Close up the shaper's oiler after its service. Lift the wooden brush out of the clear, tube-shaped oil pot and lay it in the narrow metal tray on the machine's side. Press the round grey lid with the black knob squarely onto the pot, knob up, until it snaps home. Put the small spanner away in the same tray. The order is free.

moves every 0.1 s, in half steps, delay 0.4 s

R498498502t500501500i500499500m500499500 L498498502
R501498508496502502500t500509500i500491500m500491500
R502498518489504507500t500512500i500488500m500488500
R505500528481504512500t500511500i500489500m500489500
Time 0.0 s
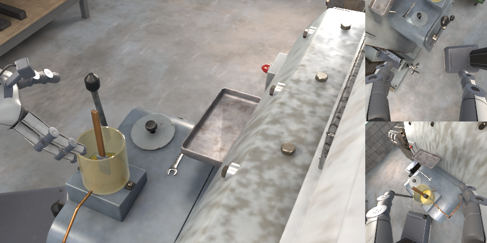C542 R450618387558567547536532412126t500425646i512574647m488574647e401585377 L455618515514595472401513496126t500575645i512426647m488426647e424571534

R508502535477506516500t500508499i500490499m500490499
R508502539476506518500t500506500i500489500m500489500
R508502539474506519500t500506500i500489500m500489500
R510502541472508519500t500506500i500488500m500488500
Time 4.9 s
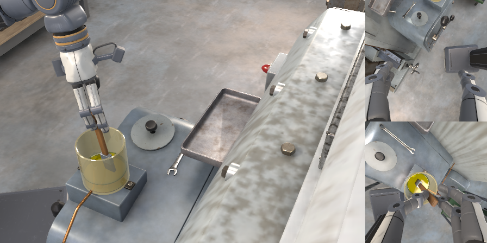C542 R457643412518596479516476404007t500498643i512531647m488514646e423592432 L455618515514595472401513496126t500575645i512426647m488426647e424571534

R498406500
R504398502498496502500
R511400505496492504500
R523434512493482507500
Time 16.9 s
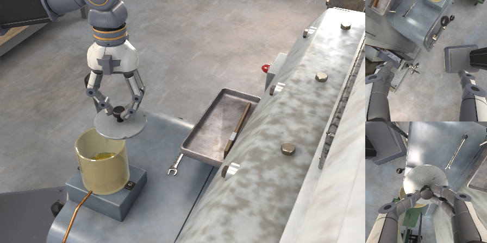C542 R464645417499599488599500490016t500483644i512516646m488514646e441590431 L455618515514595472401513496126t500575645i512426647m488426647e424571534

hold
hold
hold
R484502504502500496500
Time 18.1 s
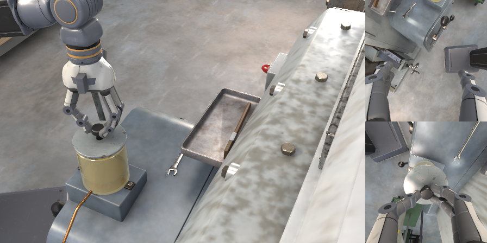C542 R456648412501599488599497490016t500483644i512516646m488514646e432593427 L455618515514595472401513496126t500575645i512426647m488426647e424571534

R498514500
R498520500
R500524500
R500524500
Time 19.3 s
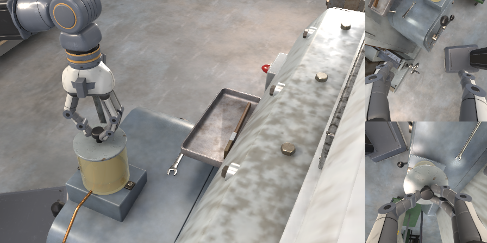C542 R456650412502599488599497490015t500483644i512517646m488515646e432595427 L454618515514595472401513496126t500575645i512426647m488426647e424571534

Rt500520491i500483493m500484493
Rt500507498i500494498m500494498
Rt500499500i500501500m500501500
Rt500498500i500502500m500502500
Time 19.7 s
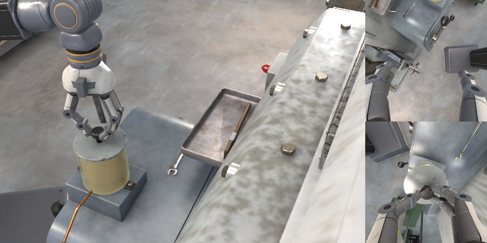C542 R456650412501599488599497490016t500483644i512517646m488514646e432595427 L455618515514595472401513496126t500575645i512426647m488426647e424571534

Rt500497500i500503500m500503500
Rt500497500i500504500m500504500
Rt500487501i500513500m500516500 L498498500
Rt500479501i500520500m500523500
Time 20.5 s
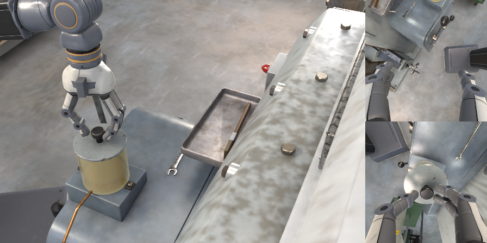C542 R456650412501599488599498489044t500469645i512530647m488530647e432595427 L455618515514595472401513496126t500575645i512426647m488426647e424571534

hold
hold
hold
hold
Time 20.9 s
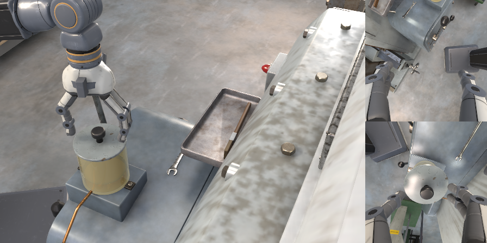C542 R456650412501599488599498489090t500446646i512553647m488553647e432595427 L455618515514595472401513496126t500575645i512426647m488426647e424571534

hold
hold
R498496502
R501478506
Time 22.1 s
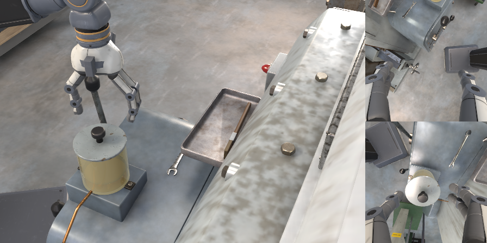C542 R461643421501600493599498485091t500445646i512554647m488553647e436589431 L455618515514595472401513496126t500575645i512426647m488426647e424571534

R554564539520520496500
R534582515518518496500
R514588495514514497500
R505578485510510497500
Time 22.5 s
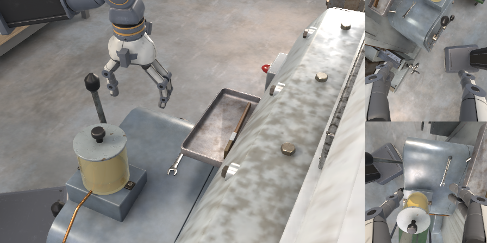C542 R476648437503600505596498471092t500445646i512554647m488553647e449591437 L455618515514595472401513496126t500575645i512426647m488426647e424571534

R505562485508506497500
R509550485504504498500
R513542485
R517536484
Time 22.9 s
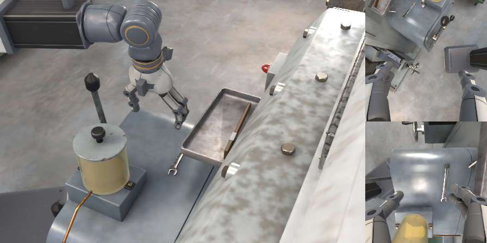C542 R483666440506598516591501459092t500445646i512554647m488553647e455605435 L455618515514595472401513496126t500575645i512426647m488426647e424571534

R517530486
R509516493
hold
R498496500
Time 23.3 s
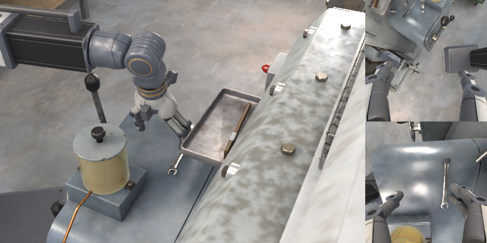C542 R486678436507598519590502457092t500445646i512554647m488553647e457617430 L455618515514595472401513496126t500575645i512426647m488426647e424571534

hold
R498498500t500507500i500496500m500497500
R502504500t500514500i500488500m500489500
R506510501m500489500
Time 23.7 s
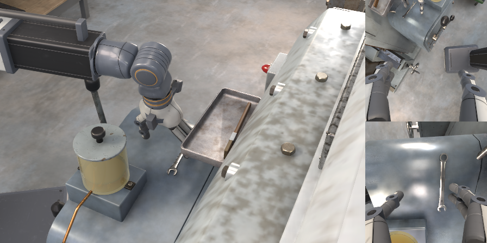C542 R488680435507598519590501457092t500445646i512554647m488553647e459619429 L455618515514595472401513496126t500575645i512426647m488426647e424571534

R506510501i500488500m500489500
R502504500i500488500m500488500
R500500500t500502500i500488500m500488500
R500498500t500505500i500488500m500488500
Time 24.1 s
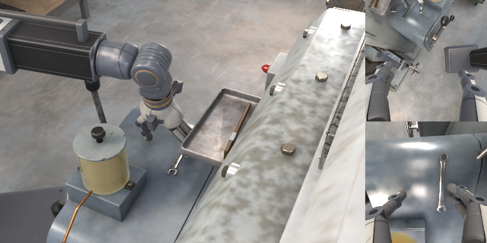C542 R489682435507598518590501457072t500456646i512545647m488545647e460620429 L455618515514595472401513496126t500575645i512426647m488426647e424571534

R500498500t500511500i500492500m500488500
R500500500t500512500i500502500m500487500
R500500500t500512500m500487500
R500500500t500512500m500500499
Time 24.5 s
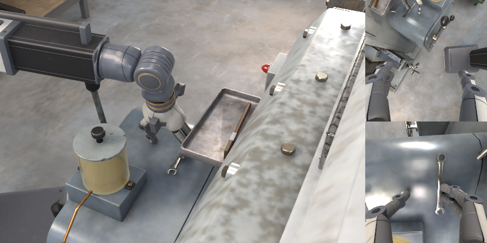C542 R490683435508598518590501457056t500460646i512533647m488534647e460621429 L455618515514595472401513496126t500575645i512426647m488426647e424571534

Rt500502499i500496499m500496498
R498500500t500507497i500488498m500490497
R500498500t500516493i500480496m500482495
Rt500525489i500476493m500476492
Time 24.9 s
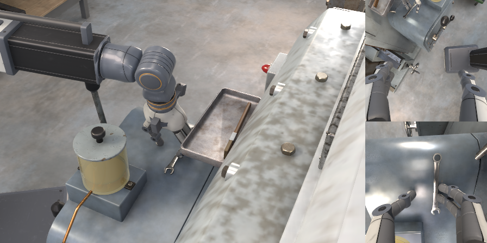C542 R490682434508598518590501457040t500473646i512533647m488526648e461621429 L455618515514595472401513496126t500575645i512426647m488426647e424571534

R500494500t500521491i500481494m500480493
R502492498t500514494i500486495m500485495
R502492498t500505500i500493499m500494499
R502494498t500485509i500509506m500513506
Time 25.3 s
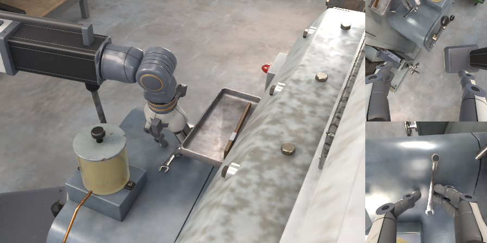C542 R490683434507598518590501457014t500486641i512520644m488515644e461621429 L455618515514595472401513496126t500575645i512426647m488426647e424571534

Rt500483508i500511506
hold
Rt500493503
Rt500498501
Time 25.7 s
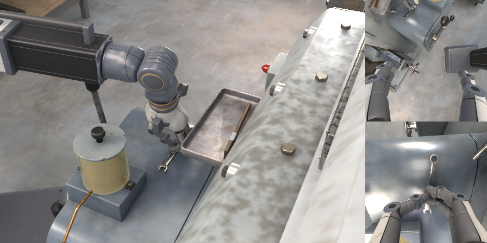C542 R491682434507598519590501457000t500498638i512506641m488504642e462621428 L455618515514595472401513496126t500575645i512426647m488426647e424571534

R498498500500502500500
R500498502502516502500
R504498504502528504500
R504502502502522504500
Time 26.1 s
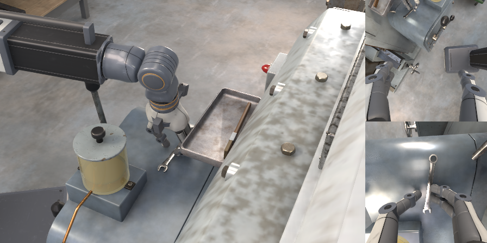C542 R491682434507598518590501457017t500482645i512516646m488516646e462620428 L455618515514595472401513496126t500575645i512426647m488426647e424571534

R500504502
R498504502
R498504502
hold
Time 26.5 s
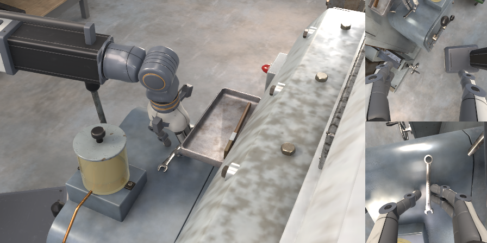C542 R492682434508598519583504445018t500482645i512517646m488517646e463621428 L455618515514595472401513496126t500575645i512426647m488426647e424571534

hold
hold
Rt500504500i500496500m500496500
hold
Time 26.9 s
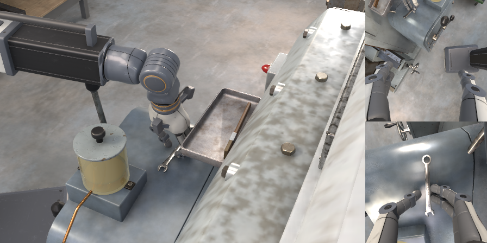C542 R492683434508598519583504444018t500482645i512517646m488517646e463622428 L455618515514595472401513496126t500575645i512426647m488426647e424571534

Rt500505500i500496500m500496500
Rt500504500i500496500m500496500
Rt500504500i500496500m500496500
Rt500504500i500496500m500496500
Rt500504500i500496500m500496500
Rt500504500i500496500m500496500
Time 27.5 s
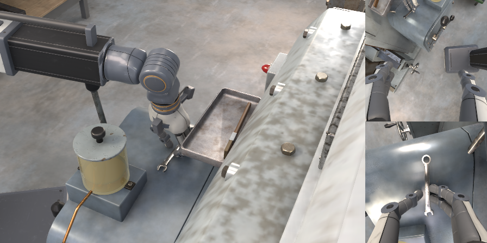C542 R492683434508598519583504444009t500486645i512513646m488513646e463622428 L455618515514595472401513496126t500575645i512426647m488426647e424571534

Rt500504500i500496500m500496500
Rt500505500i500501500m500501500
Rt500504498i500497499m500497499
Rt500504497i500496498m500496498
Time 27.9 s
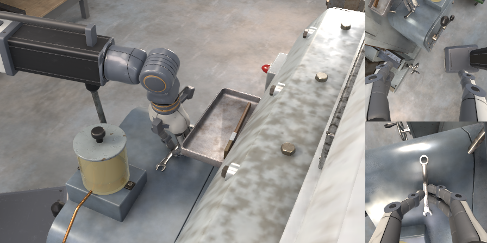C542 R492683434508598519583504444001t500490645i512508647m488509647e463622428 L455618515514595472401513496126t500575645i512426647m488426647e424571534

Rt500505497i500494498m500494498
hold
Rt500504499
Ri500495499m500496499
Rt500505498i500495498m500495498
R498500502
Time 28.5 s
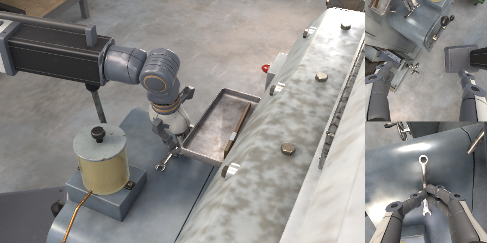C542 R492683434508598519583504444000t500494644i512506646m488506646e463622428 L455618515514595472401513496126t500575645i512426647m488426647e424571534

R498496500t500507497i500494497m500494497
R496490500
R490478501t500509496i500493497m500493497
R491466507496498498500
R493456515491498495500t500510495i500492497m500492497
R498442520487496491500
R502426516483494490500
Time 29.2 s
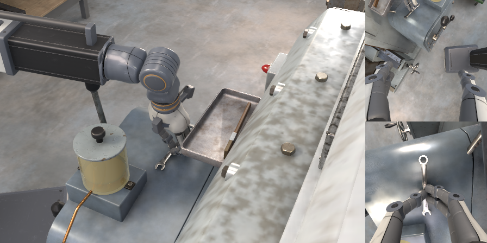C542 R491681434508598519583504444000t500494644i512506646m488506646e462620428 L455618515514595472401513496126t500575645i512426647m488426647e424571534

R507412511479494488500
R511402509475492486500
R528414501475492486500
R557440488479494486500
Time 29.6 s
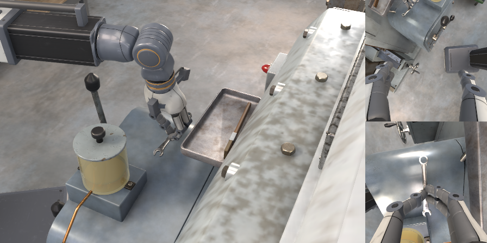C542 R491672437512599512584496446000t500494644i512506646m488506646e460613433 L455618515514595472401513496126t500575645i512426647m488426647e424571534

R576470478483496490500
R578490476487496493500
R566504479491496495500
R549510483493498495500
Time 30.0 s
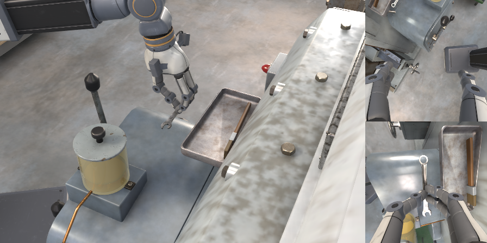C542 R499652437523597494586477454000t500494644i512506646m488506646e460597443 L455618515514595472401513496126t500575645i512426647m488426647e424571534

R533518487
R517526492498500498500
R510528495
R504528498
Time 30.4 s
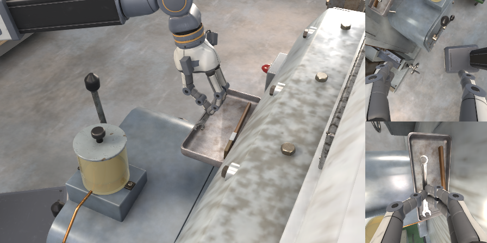C542 R514653432527596487586470458000t500494644i512506646m488506646e473597442 L455618515514595472401513496126t500575645i512426647m488426647e424571534

R502520498
hold
hold
hold
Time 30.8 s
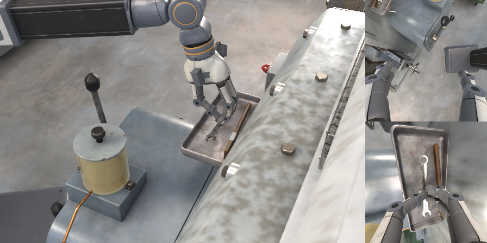C542 R517658431527595486586470458000t500494644i512506646m488506646e475601442 L455618515514595472401513496126t500575645i512426647m488426647e424571534

hold
Ri500492496
Rt500506496i500495497m500495497
Rt500499499i500501499m500501499
Rt500494501i500505500m500505500
Rt500493502i500506501m500506501
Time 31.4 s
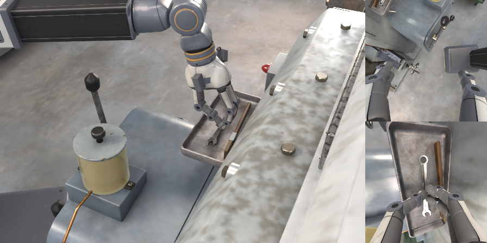C542 R517661430527595486586469458000t500494644i512506646m488506646e476604441 L455618515514595472401513496126t500575645i512426647m488426647e424571534

hold
Rt500498501
R494484503
R490468505
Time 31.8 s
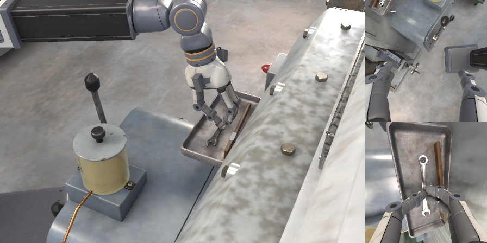C542 R517660430527595486586469458002t500489645i512509646m488509646e476604441 L455618515514595472401513496126t500575645i512426647m488426647e424571534

R479452510
R471444515
R477460510
hold
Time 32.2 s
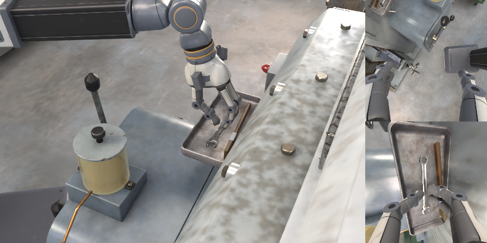C542 R517659431527595486586469458007t500487646i512511646m488511646e475603441 L455618515514595472401513496126t500575645i512426647m488426647e424571534

hold
hold
R473484513t500496500i500504500m500504500
R446470527t500488500i500513500m500512500
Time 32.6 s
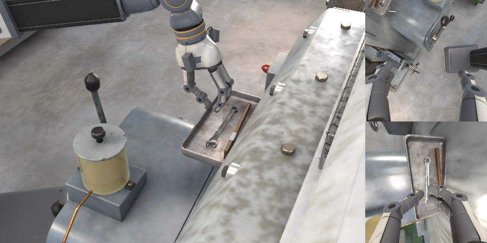C542 R513650433528595486586469458007t500487646i512511647m488511646e471595443 L455618515514595472401513496126t500575645i512426647m488426647e424571534

R431462535t500480500i500520500m500520500
R429464535t500478499i500523500m500523500
R439468530
R452476523
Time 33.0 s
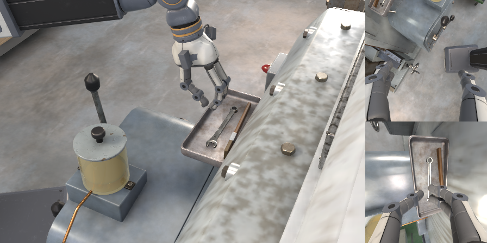C542 R509648434527595486586469458011t500485646i512513647m488513646e469594444 L455618515514595472401513496126t500575645i512426647m488426647e424571534

R473486513t500497500
hold
hold
hold
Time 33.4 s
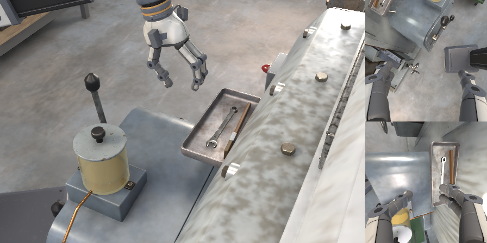C542 R496641441528595486585469458056t500463645i512536647m488536647e455589450 L455618515514595472401513496126t500575645i512426647m488426647e424571534

hold
hold
hold
hold
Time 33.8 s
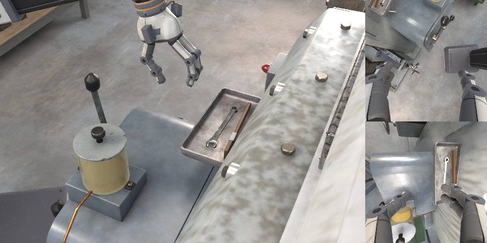C542 R494641442527595486586469458059t500461645i512538646m488538646e452588451 L455618515514595472401513496126t500575645i512426647m488426647e424571534

hold
hold
hold
hold
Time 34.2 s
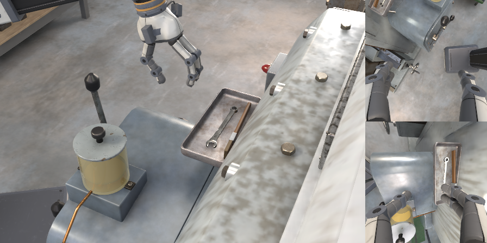C542 R494641442527595486586469458060t500461645i512538646m488538646e453588451 L455618515514595472401513496126t500575645i512426647m488426647e424571534

hold
hold
hold
hold
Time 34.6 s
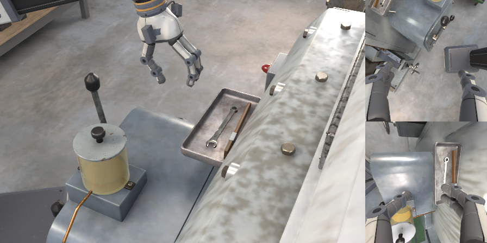C542 R494641442527595486586469458060t500461645i512538646m488538646e453588451 L455618515514595472401513496126t500575645i512426647m488426647e424571534

done
